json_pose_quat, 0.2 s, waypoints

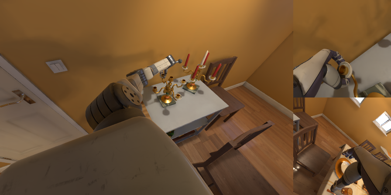R 487 -364 1315, 1 1 -100, 100 3 2, 96, tips 15 -12 123, 21 106 124, 4 106 125, -13 107 122, -28 104 102. L 527 721 999, 1 -2 -100, -10 -100 1, 51, tips 15 -13 124, 24 -78 125, 6 -79 125, -10 -42 56, -22 -42 50. Base. Head 66 50. Camera 81 71 1601, 26 59 -77, 92 -40 0
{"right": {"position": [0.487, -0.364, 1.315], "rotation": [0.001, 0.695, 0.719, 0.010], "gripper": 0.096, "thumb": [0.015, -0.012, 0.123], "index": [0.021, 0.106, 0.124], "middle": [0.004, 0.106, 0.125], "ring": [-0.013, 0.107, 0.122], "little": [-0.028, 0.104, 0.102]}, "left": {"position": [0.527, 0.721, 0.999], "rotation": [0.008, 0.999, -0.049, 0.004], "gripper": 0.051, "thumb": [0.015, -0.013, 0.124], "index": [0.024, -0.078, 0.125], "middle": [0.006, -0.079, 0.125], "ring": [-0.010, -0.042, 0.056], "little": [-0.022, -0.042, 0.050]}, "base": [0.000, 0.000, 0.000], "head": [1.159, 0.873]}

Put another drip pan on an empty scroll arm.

{"left": {"position": [0.527, 0.721, 0.992], "rotation": [0.012, 0.999, -0.050, 0.010], "gripper": 0.036, "thumb": [0.016, -0.028, 0.122], "index": [0.023, -0.070, 0.124], "middle": [0.006, -0.071, 0.123], "ring": [-0.011, -0.043, 0.055], "little": [-0.021, -0.041, 0.051]}, "base": [0.000, 0.000, -0.001], "head": [1.157, 0.872]}
